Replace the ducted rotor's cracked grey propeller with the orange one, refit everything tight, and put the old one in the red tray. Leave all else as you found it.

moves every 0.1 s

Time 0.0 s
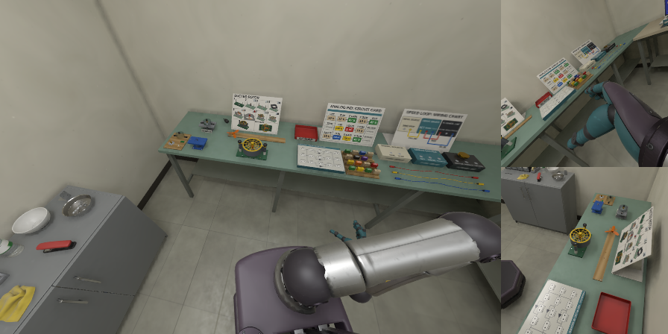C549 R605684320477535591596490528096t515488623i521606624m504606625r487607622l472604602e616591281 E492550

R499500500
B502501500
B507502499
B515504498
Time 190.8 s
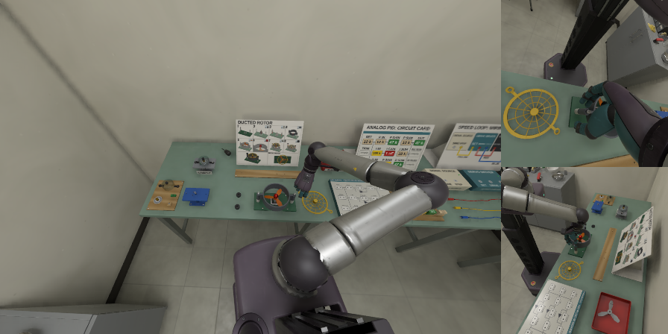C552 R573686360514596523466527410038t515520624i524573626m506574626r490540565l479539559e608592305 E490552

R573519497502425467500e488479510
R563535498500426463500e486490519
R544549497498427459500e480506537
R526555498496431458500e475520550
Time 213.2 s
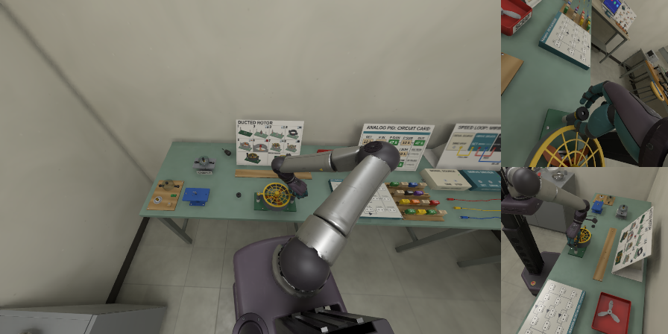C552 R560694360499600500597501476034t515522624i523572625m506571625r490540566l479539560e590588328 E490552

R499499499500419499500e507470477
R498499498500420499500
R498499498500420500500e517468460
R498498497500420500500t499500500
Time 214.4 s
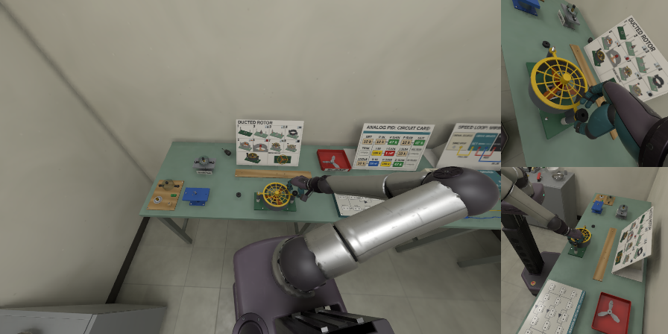C552 R558693361500600501439500579036t515521624i523572625m506571625r490540566l479539560e605573294 E490552

R505500497499420500500e512536515
R503500497499420501500t500501500e504536531
R502499498499420501500i500500501
R501499499499420501500
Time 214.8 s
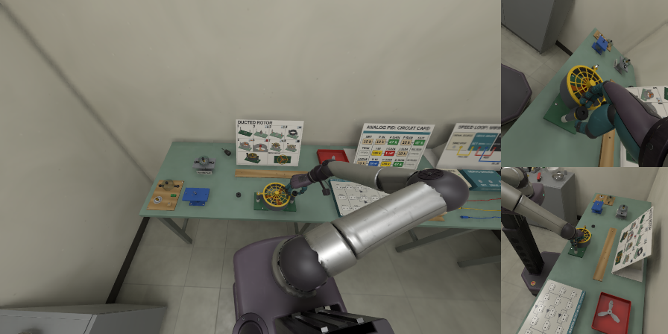C552 R559694360501600501400501494035t515522624i523572625m506571625r490540566l479539560e607584300 E490552

R501499499499420500500
R500499499499420500500
R500498499499420499500
R500498500498420499500
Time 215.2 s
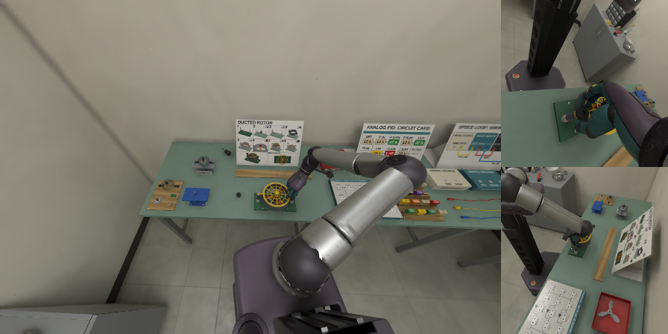C552 R559694360500600502439501421035t515522624i523572626m506571625r490540566l479539560e600589316 E490552

R500498500498420499500e464501543
R500498500498423499500
R499498500499443499500
R499498500499466499500
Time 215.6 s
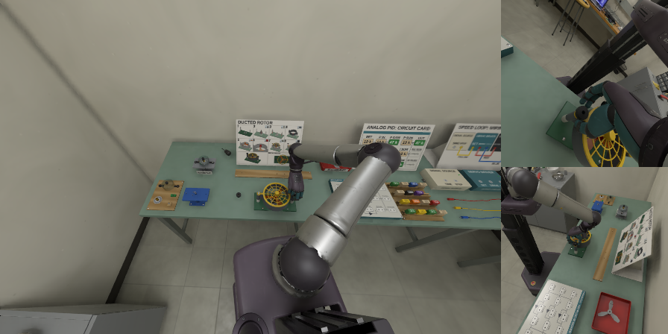C552 R560694360499600501509501400035t515522624i523572626m506571625r490540566l479539560e591589328 E490552

hold
hold
hold
hold
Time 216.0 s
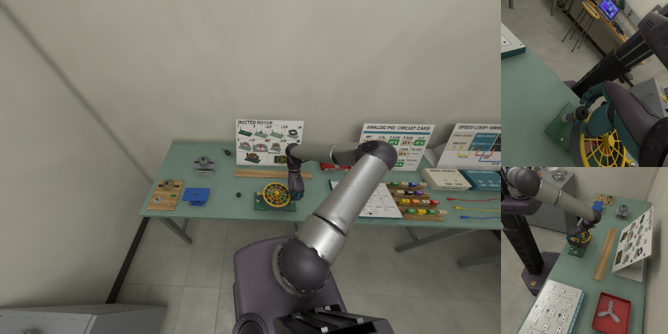C552 R559694360500600500517500401035t515522624i523572626m506571625r490540566l479539560e589588329 E490552

Rt500504500i500494500m500496500
R499499499
Rt500504500i500494499m501496500
Rt500501500i500494500m501496500
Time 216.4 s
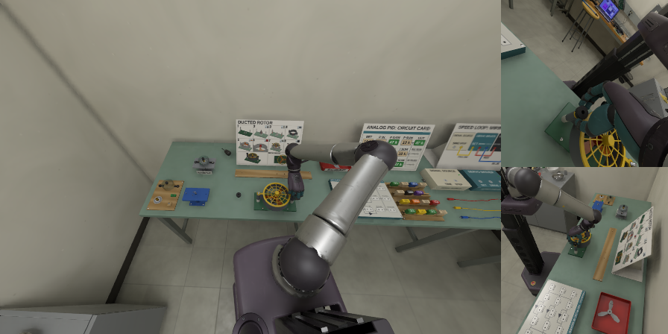C552 R559694360500600500517500401026t515526624i523566625m506567625r490540566l479539560e589588329 E490552

Rt500499500m500496500
R500499499500502500500i500501500m500495500
R500499500500512500500t500504499i500497499m500499500
R500500500500525500500t501511498i499494498m500497498r500500498l500500498
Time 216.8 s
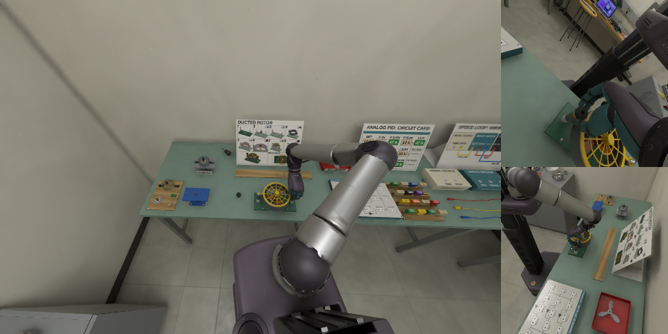C552 R559693360500600500511500401025t515526624i524565626m507565626r490540566l479539560e589588329 E490552

R500500499501544500500t501513497i499492498m499495497r500500497l501500497e519506484
R500500499501561500500m499494497
R499499499501572500500i499492498r500500497l501501497
R499499499500577500500t502512497m500494498r500500497e536501456
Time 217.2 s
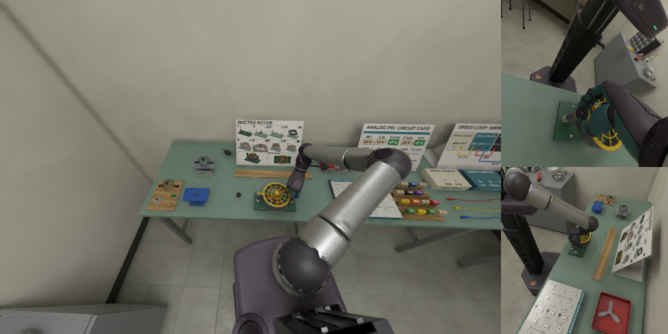C552 R559694360501600501460501408022t514527624i524563625m506565625r490540563l479539556e595589323 E490552

R499499500500579501500t502514497m500493498r500500497l500500498
R500499500500580501500r500500497l500500498
R500499500500581501500t502516496i498492498l500500498
R500499500500581501500t502517495i498491497m500493497r500501497l500501498
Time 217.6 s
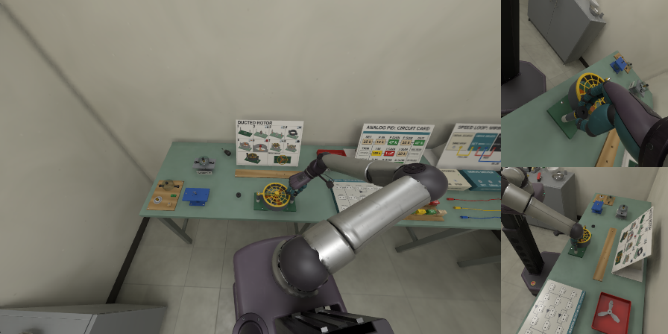C552 R559694360501600500402501480022t515527624i524563626m506564625r491540559l479540553e605587307 E490552

R499499500501580501500l500501498
R499499500501580501500
R500499500501580500500r499501499l500501499
R500499500501581500500
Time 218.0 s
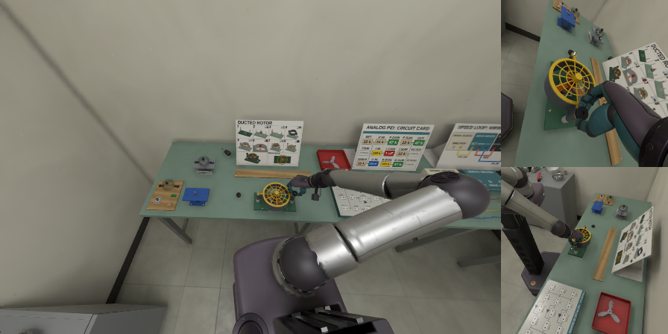C552 R559694361500600499420501561022t514526624i524562625m507564624r490541557l478541551e607578294 E490552

R500499500501581500500
R500499499501581500500t504518495i499493498m499494498r500501499e476475523
R500499499501580499500e475486536
R501499499500580499500
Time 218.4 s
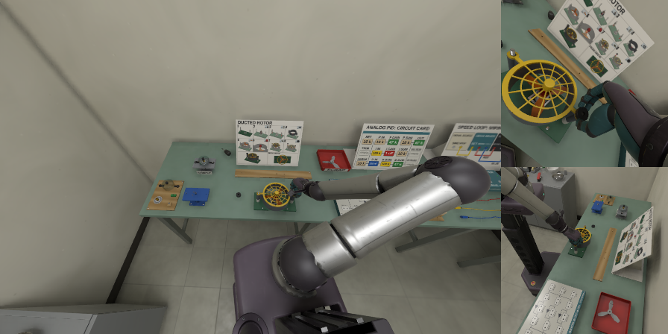C552 R559694361498600500495500600022t513526624i524561625m506563625r490542556l478542551e601570298 E490552

R501499498500580498500e474508555
R500499498499580498500
R500500498499579498500e474524558
R499500498499579498500
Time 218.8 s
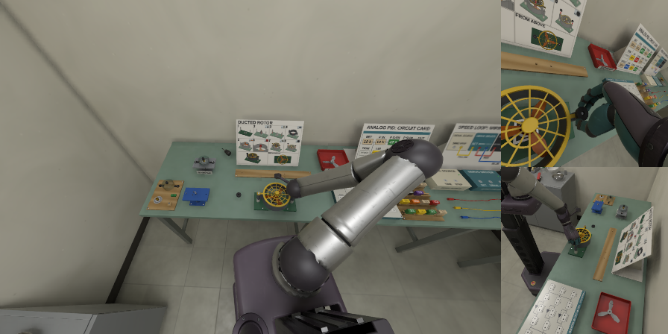C552 R560694361498600501572501569022t514526624i524562625m506563625r490542556l478542551e594573314 E490552

R499500498499579498500e480532546
R498499499499580499500
R498499499499580499500
R498499499499580500500e495533522
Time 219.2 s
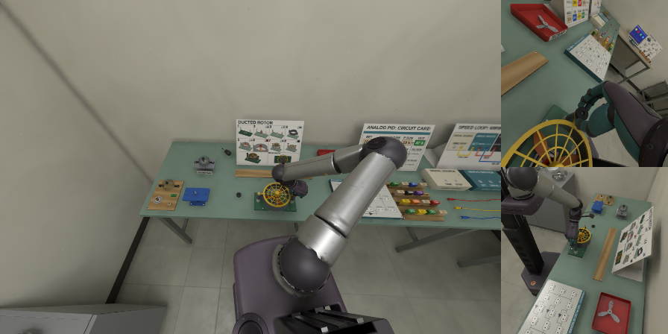C552 R560694360500600501600500491022t515526624i524562625m506563625r490542556l478542551e589582326 E490552

R498500499499580500500
R498500499499580501500
R498500500499580501500
R498500500499581501500e517525492
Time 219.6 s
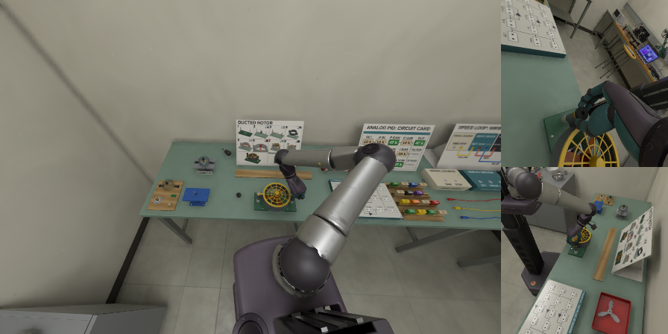C552 R560694360501600501567500426022t515526624i524562625m506563625r490542556l478542551e590591329 E490552

R498500501500581501500
R499500501500581501500
R499500501500581501500e532516468
R499500501500581501500
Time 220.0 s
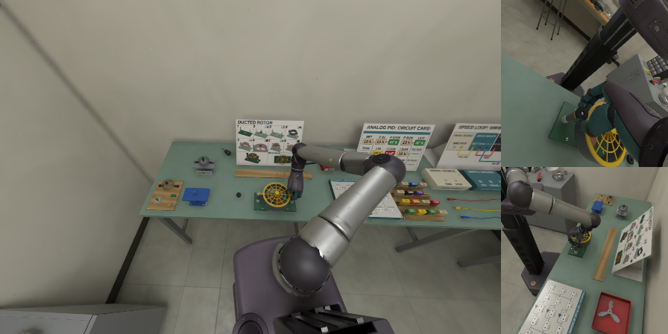C552 R559694359501600500477500403021t515526624i524562625m506563625r490542556l478542551e597596323 E490552

R499500501500581501500
R499499501501581501500
R500499501501581500500
R500500501501577500500e532500435
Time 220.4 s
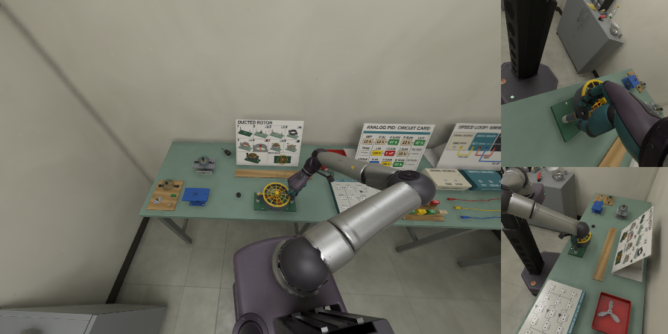C552 R559694360501600499411501454021t514527624i524562625m506564625r490542556l478542551e607597308 E490552

R500499501501557501500
R500499501501534501500
hold
hold
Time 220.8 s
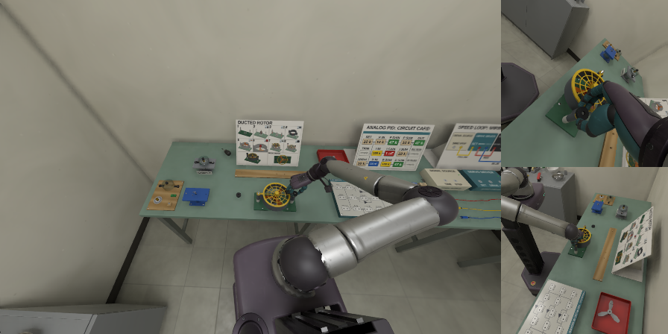C552 R559694360500600499400500491021t514527624i524562625m506564625r490542556l478542551e613597296 E490552

hold
hold
Rt503513497i499494498m500495499r500501500
R500500500501498500500t501504499i499498499m500498499r500501500
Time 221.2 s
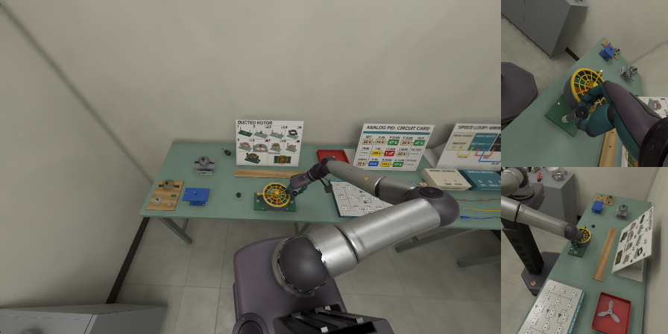C552 R559694360500600499400500491022t515527624i524563625m506565625r490543556l478542551e613597296 E490552

R500500500501489500500t499499500i500501500m500501500r500499500
R500500500501476500500t499497500i500503500m500503500r500499500
R499500500500456500500t500495500i500504500m500505500
R499500500500439500500t500494500i500508500m500506500r500499504l500500503e480513548
